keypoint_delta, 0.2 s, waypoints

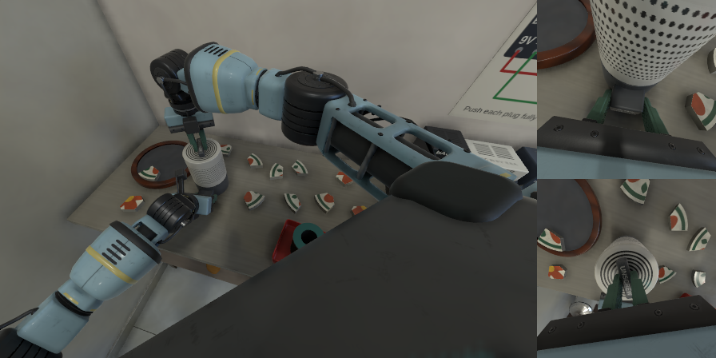R -200 404 449, 0 100 -1, 96 0 29, 15. L -209 565 377, 9 72 69, 99 1 -13, 50. Base. Head -30 51. Camera 1351, 0 78 63, 100 0 0

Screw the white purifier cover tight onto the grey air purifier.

R499500500516500515488500489 L500500500490500501510500499 B500500500 E500500
